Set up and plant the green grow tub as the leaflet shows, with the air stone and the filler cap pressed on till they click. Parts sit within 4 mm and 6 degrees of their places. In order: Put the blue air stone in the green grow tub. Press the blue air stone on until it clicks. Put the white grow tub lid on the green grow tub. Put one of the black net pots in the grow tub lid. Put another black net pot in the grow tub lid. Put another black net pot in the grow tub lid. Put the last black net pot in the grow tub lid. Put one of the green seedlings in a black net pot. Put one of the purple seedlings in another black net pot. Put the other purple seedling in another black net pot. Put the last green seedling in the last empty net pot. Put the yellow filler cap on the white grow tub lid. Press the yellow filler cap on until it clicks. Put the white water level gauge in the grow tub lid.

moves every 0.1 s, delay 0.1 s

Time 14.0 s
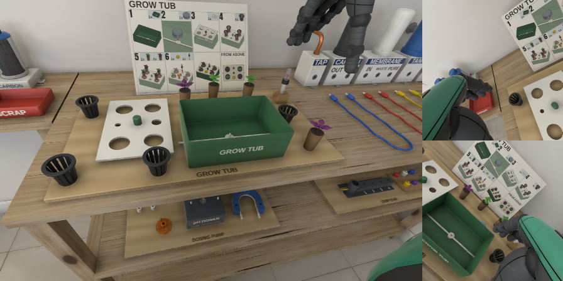C543 R544526332500600499461501592096t515488623i521606624m504606625r487607622l472604602e617511264 L444511339501600500539499408096t515512623i521394624m504394625r487393622l472396602e411503253 E476532

hold
B501497499
B502488497
B504476494
B506464491
B507454488
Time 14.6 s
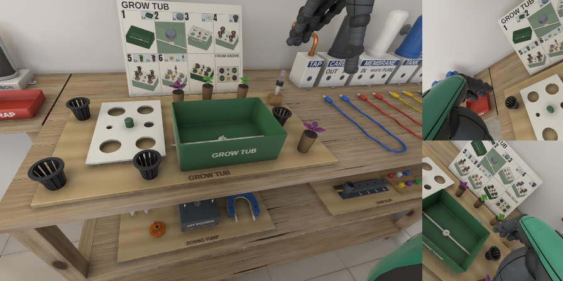C542 R544526332501600500461501592096t515488623i521606624m504606625r487607622l472604602e617511264 L443511339501600500539500408096t515512623i521394624m504394625r487393622l472396602e411503252 E476532

B508447486
B509442485
B509440485
B509441485
B509444485
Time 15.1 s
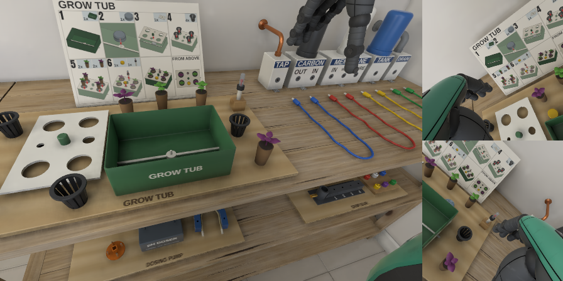C543 R544526332500600499461501592096t515488623i521606624m504606625r487607622l472604602e614511262 L444511339501600500539499408096t515512623i521394624m504394625r487393622l472396602e408503251 E476532

B508449486
B506458489
B505468492
B503480495
hold
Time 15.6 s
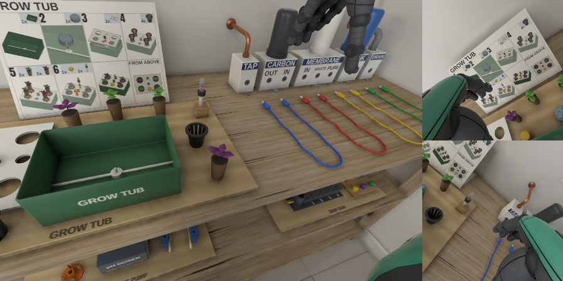C543 R544527331500600499461501592096t515488623i521606624m504606625r487607622l472604602e615511263 L444511339500600499539499408096t515512623i521394624m504394625r487393622l472396602e409503252 E476532

hold
hold
E510499
L503500501 E536496
E568492
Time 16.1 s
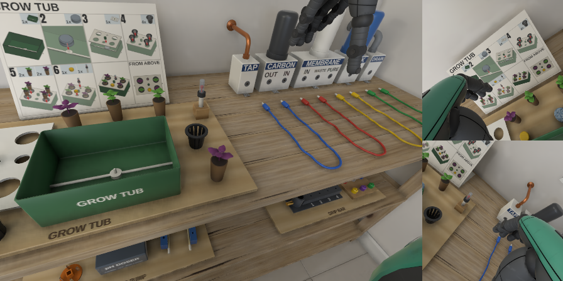C542 R546526331500600499463501593096t515488623i521606624m504606625r487607622l472604602e618511262 L446511340501600500537499407096t515512623i521394624m504394625r487393622l472396602e412503255 E477532

E593489
E599489
E583491
hold
hold
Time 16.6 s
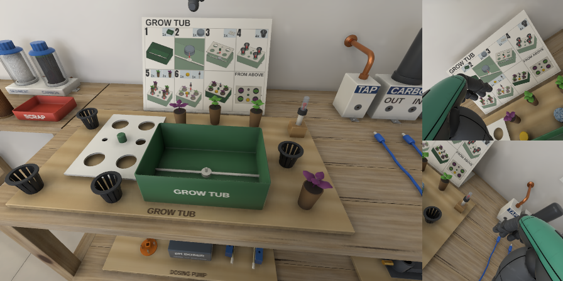C541 R586527301500600499506501600096t515488623i521606624m504606625r487607622l472604602e622512207 L499511351500600499494499400096t515512623i521394624m504394625r487393622l472396602e432503288 E503529

hold
hold
hold
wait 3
Lr500504501
Li501500500m501500500r500524499l501512505
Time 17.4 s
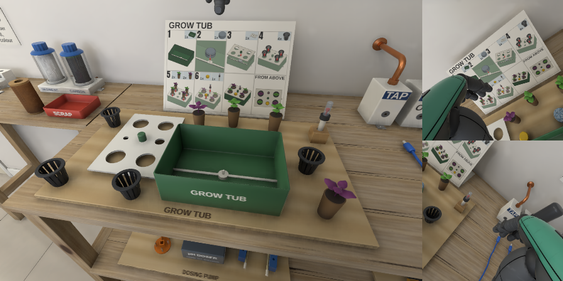C540 R589527296500600499511501599096t515488623i521606624m504606625r487607622l472604602e620512201 L505512351500600499489499401096t515512623i521394624m504394625r487393622l472396602e435504292 E506529

Li502500500m502500500r501558481l504543504
Li502500500r502559455l507562480
Lr503537450l505549456
Lr501510469l503521457
Lr501501490l500501476
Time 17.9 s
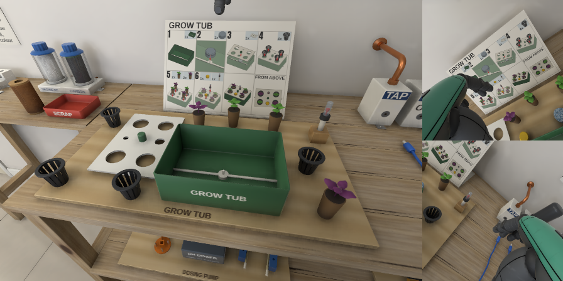C540 R589527296500600499511501599096t515488623i521606624m504606625r487607622l472604602e620512201 L505512351500600499489499401096t515512623i523394624m506394625r490460575l478462574e435504292 E506529

Lr500500498l500499493
L501502500500501500500r500499495l501499497
L504510501500503500500
L507520503500507500500
L510530504500512500500
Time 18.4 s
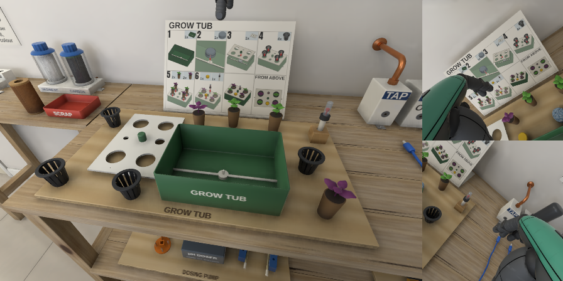C540 R589527296500600499511501599096t515488623i521606624m504606625r487607622l472604602e620512201 L506514351500600499486500401096t515512623i523394624m506394625r490460567l479461559e435505292 E506529

L512535505500516500500t500496501i501507501m500504500
L512534505500517500500t500491501i500513501m500509500
L512532505500518500500t500489501i500514501m500512500
R500499499 L512530504500518500500t500487500i500512500m500512500e496517505
L511529504500518500500t500488500i500504500m500512500e496517504
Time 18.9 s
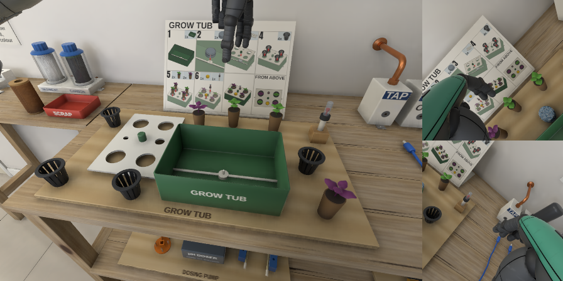C540 R589527296500600499511501599096t515488623i521606624m504606625r487607622l472604602e620512201 L513532354500600499457499410080t515502624i523409626m506404625r490460566l479461559e431515296 E506529

L510528503500517500500t500495500i500504500m500506500e497519504
L510529504500517499500t500494500i500504500m500505500e498520504
L510528504500518499500t500495500i500502500m500502500e499518503
L510529504500518500500t500499500m500501500
L510529503500517500500t500496500i500502500m500502500
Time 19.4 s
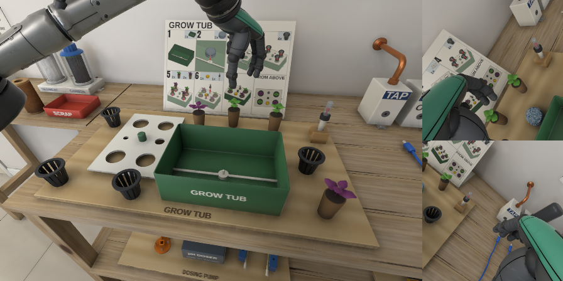C540 R589527296500600499511501599096t515488623i521606624m504606625r487607622l472604602e621512201 L518547356500600500430500429061t515490624i523415626m506414625r490460566l479461559e431525298 E506529

L511530503500517500500t500487499i500508499m500507499r500500497l500500498
L511531504500518500500t500499500i500499500m501500500r500500499l500501500
L511533504500518500500t500504500i500498500m500499500r500500501
L511535504500517499500l500500501
L510535504501515500500r500500501
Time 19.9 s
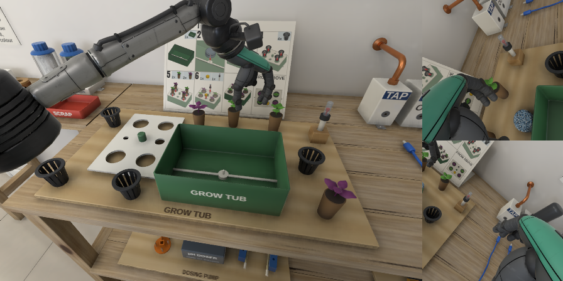C540 R589527296500600499511501599096t515488623i521606624m504606625r487607622l472604602e620512201 L524564358499600499411499455057t515488624i523416625m506416625r490460566l479461559e436535300 E506529

L507529503501510500500
L504520501500506500500
L501510500
hold
hold
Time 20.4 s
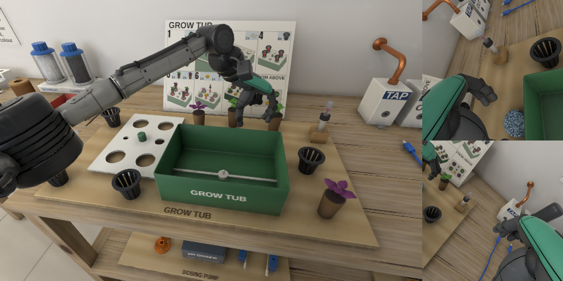C540 R589527296500600499511501599096t515488623i521606624m504606625r487607622l472604602e620512201 L527576359499600500405499468059t515490624i523416625m506416625r490460566l479461559e440542300 E506529

hold
hold
hold
L501499500
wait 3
L501509497e496502499
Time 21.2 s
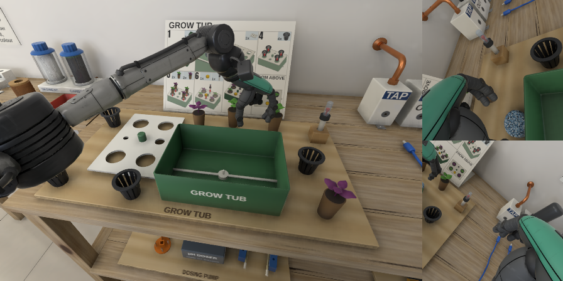C540 R589527296500600499511501599096t515488623i521606624m504606625r487607622l472604602e620512201 L527576359499600500405499467059t515490624i523416625m506416625r490460566l479461559e440542300 E506529

L502520495500500499500e494507499
L501527496
L500528498t500497500i500503500m500503500
L500525499t500494500i500505500m500505500
L500518500i500505500
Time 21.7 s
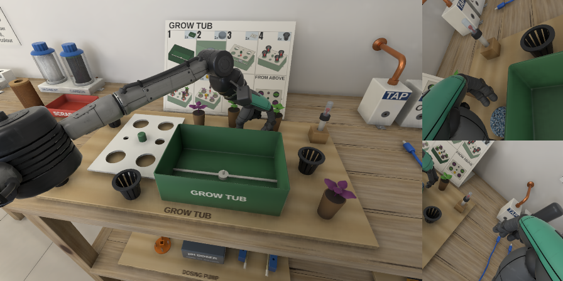C540 R589527296500600499511501599096t515488623i521606624m504606625r487607622l472604602e621512201 L528587358500600500405500467057t515489624i523418625m506417625r490460566l479461559e438546300 E506529

L500510500t500495500i500505500m500505500
Lt500496500i500505500m500505500
Lt500496500i500505500m500505500
Lt500496500i500505500m500505500
Lt500499500i500501500m501500500
Lt500494499i500502499m500502499r500500498l500500499
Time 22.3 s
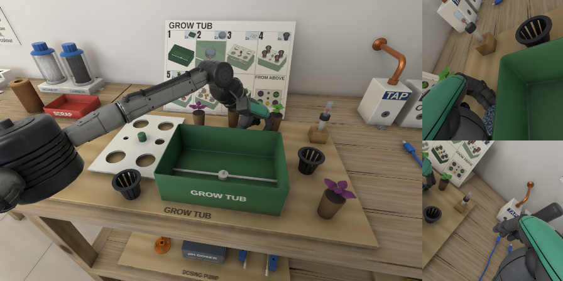C540 R589527296500600499511501599096t515488623i521606624m504606625r487607622l472604602e620512201 L528591358500600500405500467043t515483625i524425626m506425626r490460566l479461559e438549299 E506529

Lt500490498i500504499m500504498r500500497l501500497
Lm500504499r500500497
L500498500t501490499i499505500m500505499r500500497l501499497
L500490500r500500497
L500480500r500500497l500500498
L500467499r500500497l500500498
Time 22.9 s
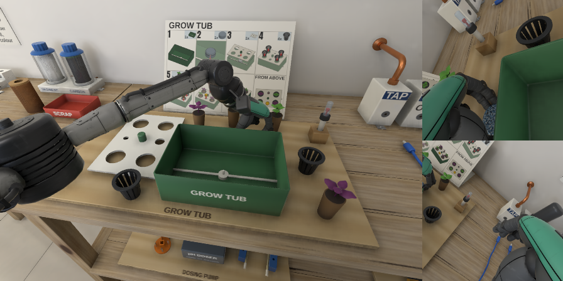C540 R589527296500600499511501599096t515488623i521606624m504606625r487607622l472604602e620512201 L527591358500600500405500467042t515482624i524425626m506425625r490460562l479460556e438548299 E506529

L500457499500501500500
L498453497500503500500r500499497l500499498e501477502
L495456493500506500500e498478501
L489465486500509500500
L484477479500511500500r500499499l500499499
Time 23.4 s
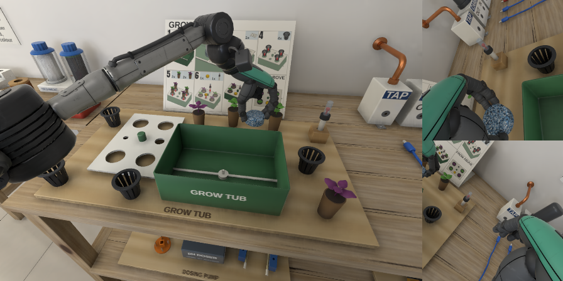C540 R589527296500600499511501599096t515488623i521606624m504606625r487607622l472604602e620512201 L526569356500600500404500472042t515482624i524425626m506425625r490459558l478459552e438539300 E506529

L478492472500513500500
L474504467499516500500
L472513464499518500500r499499499l500500499
L472519465499518500500
L475527468499516501500e472516489
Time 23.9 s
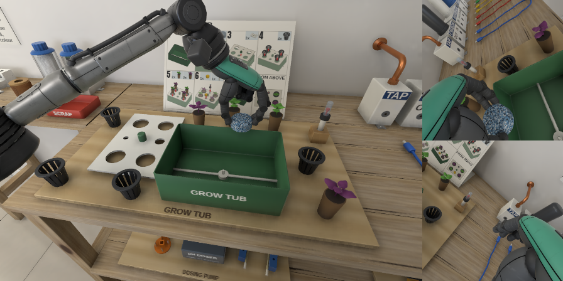C540 R589527296500600499511501599096t515488623i521606624m504606625r487607622l472604602e621512201 L515565341501600501400501498042t515482624i524425626m506425625r490458557l478458551e424542298 E506529

L480531473499514501500e477515489
L488529482498510500500
L494523492498506500500
L498514497
hold
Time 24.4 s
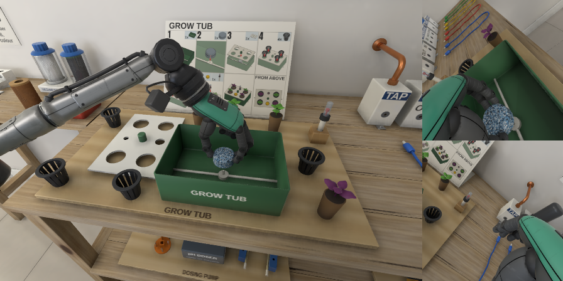C540 R589527296500600499511501599096t515488623i521606624m504606625r487607622l472604602e621512201 L506578330501600500402501518042t515482624i524425626m506425625r490458556l478458551e414550293 E506529

hold
L500499500
L501500500
L503504500
L505509499499500500500
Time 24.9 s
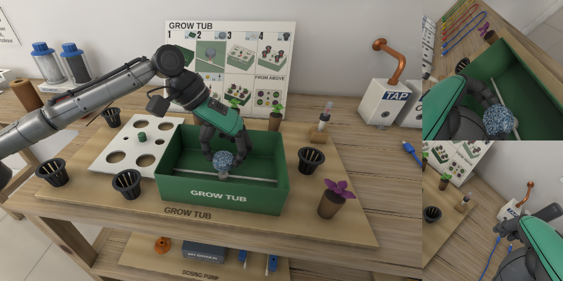C540 R589527296500600499511501599096t515488623i521606624m504606625r487607622l472604602e621512201 L506581330501600499402501520042t515482624i524425626m506425625r490458556l478458551e414551293 E506529

L506511498
L505510498499500501500
L503508499
L501507500
L500507500
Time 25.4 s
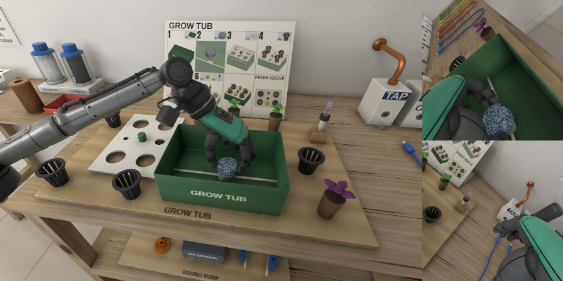C540 R589527296500600499511501599096t515488623i521606624m504606625r487607622l472604602e620512201 L508585329500600498402500519042t515482624i523425626m506425625r490458556l478458551e416553294 E506529

L499508500
hold
L499504500
hold
hold
L499497500
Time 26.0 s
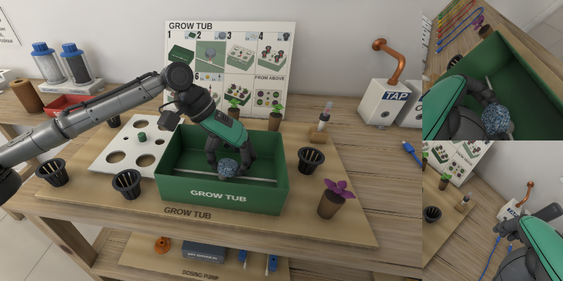C540 R589527296500600499511501599096t515488623i521606624m504606625r487607622l472604602e620512201 L508587330500600498402500520041t515481624i523426626m506424625r490458556l478458551e416554294 E506529

L499492500
L499488500
L500487500
L500491499
hold
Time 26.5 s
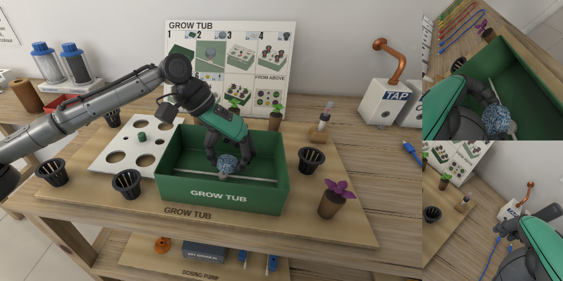C540 R589527296500600499511501599096t515488623i521606624m504606625r487607622l472604602e621512201 L508583329500600498402500519041t516481624i523426626m506424625r490458556l478458551e416552294 E506529

hold
hold
L497502499506500495500
L494505497512500489500e473508486
L492507496514500487500
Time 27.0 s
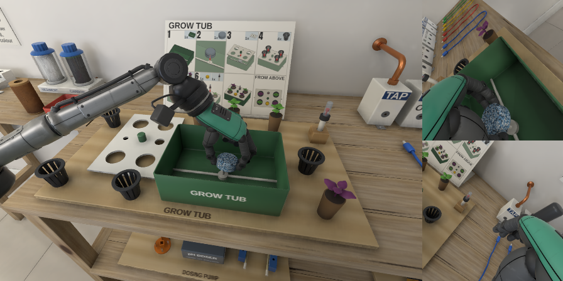C540 R589527296500600499511501599096t515488623i521606624m504606625r487607622l472604602e620512201 L507583329505600504402504519041t516481624i523426626m506424625r490458556l478458551e414552293 E506529

L492506496513500489500
L495506497508500493500
L499507499
L501507500
L500506500
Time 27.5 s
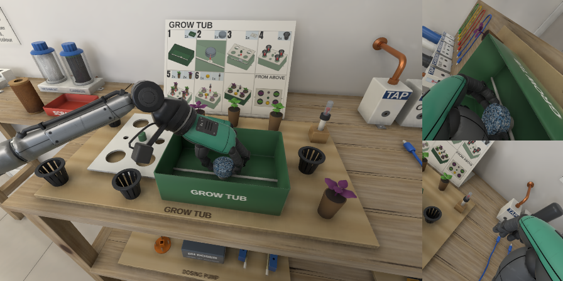C540 R589527296500600499511501599096t515488623i521606624m504606625r487607622l472604602e621512201 L506586329518597519403514521041t516481624i523426626m506424625r490458556l478458551e403557285 E506529

hold
hold
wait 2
L500500500t499495500i500502500m500503500
Lt500499500i500501500m500501500
Lt500501500i500499500m500499500
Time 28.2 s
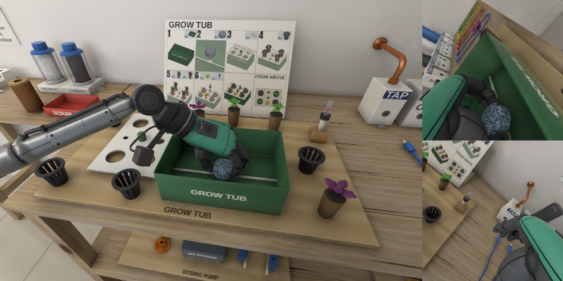C540 R589527296500600499511501599096t515488623i521606624m504606625r487607622l472604602e620512201 L505588329518597518403514521041t516481624i523427626m506424625r490458556l478458551e403557285 E506529

Lt500502500i500498500m500498500
Lt500502500i500497500m500497500
Lt500503500i500497500m500497500
Lt500504500i500494500m500496500r500500503l500501503
Lm500498500r500501504
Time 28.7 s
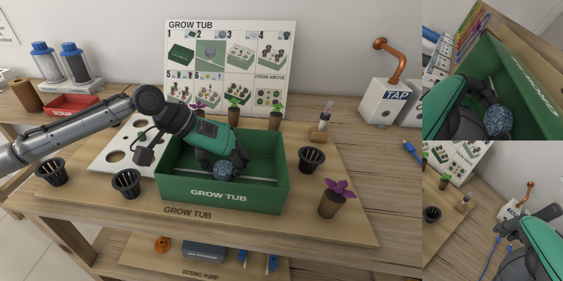C540 R589527296500600499511501599096t515488623i521606624m504606625r487607622l472604602e620512201 L506588329518597518403514521046t516484625i524424626m506421625r490458556l478458551e403557285 E506529

Lr501503504l501502506
Lt499501500r500501505
L501497500498500502500r500500504l500500503
L501493501495501505500r500499503l500500502
L501491502493501507500r500500502
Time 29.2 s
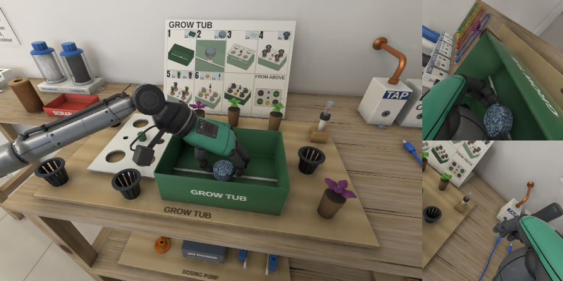C540 R589527296500600499511501599096t515488623i521606624m504606625r487607622l472604602e621512201 L506587329517597517403513520054t515488625i524419626m506419625r490460563l478461557e404557286 E506529

L502490502491501509500r500500502l501500501
L502490501491501509500t500495500i500506500m500506500l501500501
L501490501492500508500t500489500i500511500m500511500r500500501
L501492501494500506500t500489500i500512500m500512500
Lt500488500i500513500m500512500
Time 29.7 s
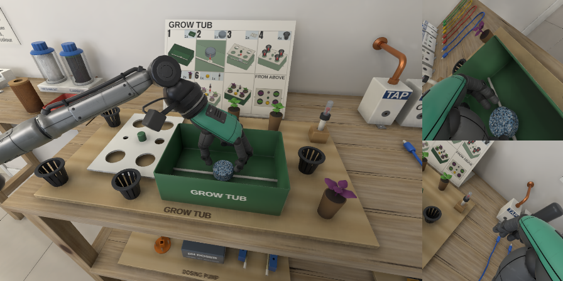C540 R589527296500600499511501599096t515488623i521606624m504606625r487607622l472604602e620512201 L506583329504600504402503521048t515485625i524422626m506422625r490459566l479461559e412552292 E506529

Lt500489500i500507500m500505500
Lt500495500i500506500m500505500
Lt500499499i500503499m500501499
Lt501494498i499505499m500505499r500500499
Lt500498500i500501500m501502500r500500501
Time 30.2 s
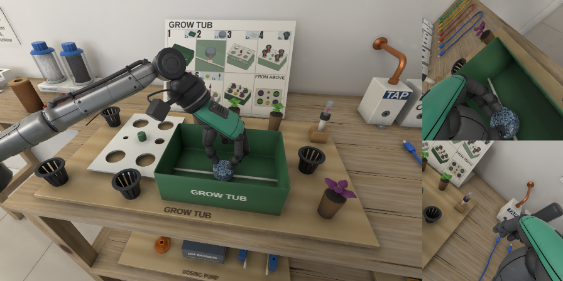C540 R589527296500600499511501599096t515488623i521606624m504606625r487607622l472604602e620512201 L506582329500600500402500521019t515471625i524437626m506436625r490460566l479461559e414551293 E506529

Lt500496499i500502499m500501499r500501500
Lt501490497i499505498m500504498r500500497l500500498
Lt500501500i500499500m500500501r499500500l500500501
L500502500r500500501l500500501
L500505500t499506502
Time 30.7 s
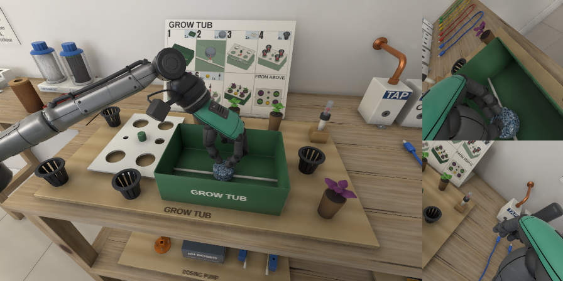C540 R589527296500600499511501599096t515488623i521606624m504606625r487607622l472604602e620512201 L506582329500600500402500521006t516462622i523442624m506440624r490460564l479461558e414551293 E506529

L500508500
L499509500
L499509500
L499512500
L499514500m500499500
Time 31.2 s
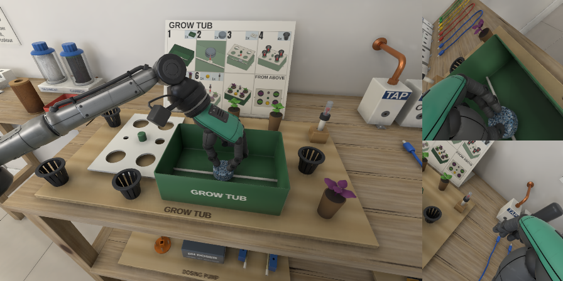C540 R589527296500600499511501599096t515488623i521606624m504606625r487607622l472604602e620512202 L506584329501600501402501521015t515468624i524439625m506439625r490460566l479461560e414552293 E506529

hold
hold
L499508501i500499501
L499502501t500504500i500495501m500495500e500497500
L499497501t500511500i500488501m500490500e500494501
L499493500t500519500i501481500m500486500
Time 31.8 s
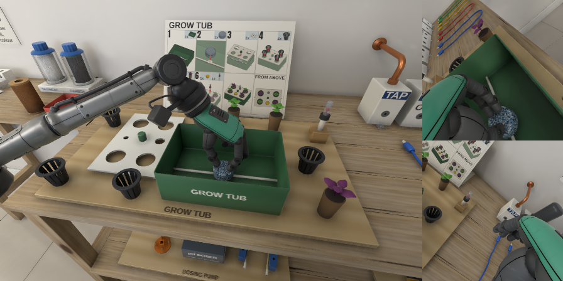C540 R589527296500600499511501599096t515488623i521606624m504606625r487607622l472604602e620512202 L506584329500600500402500521016t515468624i523438625m506437625r490460566l479461560e414552293 E506529

L500492499t500518500i500481499m500484500
Li500489499m500488500
Lt500505500i500496500
Lt500501500m500498500
hold
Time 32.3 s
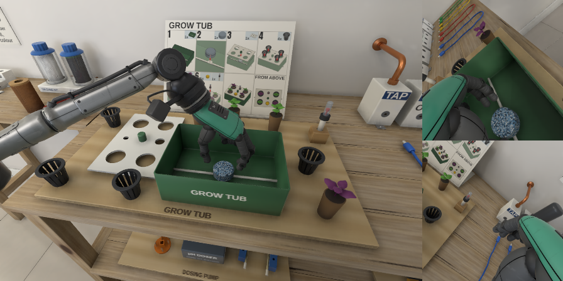C540 R589527296500600499511501599096t515488623i521606624m504606625r487607622l472604602e620512201 L506582329500600500402500521057t515489624i524416625m506417625r490460566l479461560e414551293 E506529

Li500501500
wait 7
L500501500
L500505500
L500510500t500497500i500503500m500503500
L499512500t500495500i500505500m500505500
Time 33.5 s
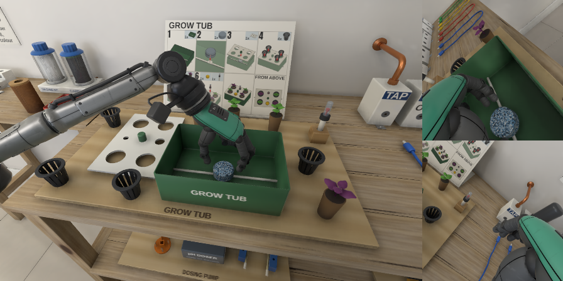C540 R589527296500600499511501599096t515488623i521606624m504606625r487607622l472604602e620512201 L506584329500600500402500521057t515489624i524417625m506417625r490460566l479461560e414551293 E506529

L499511500t500495500i500505500m500505500
L500507500t500495500i500505500m500505500
Lt500496500i500505500m500505500
Lt500496500i500505500m500505500
Lt500501500i500501500m500501500
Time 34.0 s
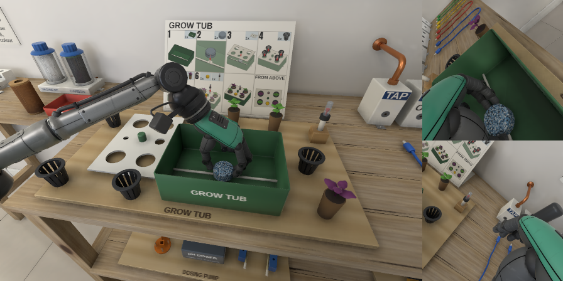C540 R589527296500600499511501599096t515488623i521606624m504606625r487607622l472604602e620512201 L506587329500600500402500521043t515483624i524425625m506424625r490460566l479461560e413553292 E506529

Lt500496500i499501500m500501500r500500499l500500499
Lm500501499r500500497l500500497
Lt500495499i500502499m500502499
Li500503499m500503499r500500497l501500497
L500499500r500499498
L500497500r500499498l500499499
L500496500l500499499
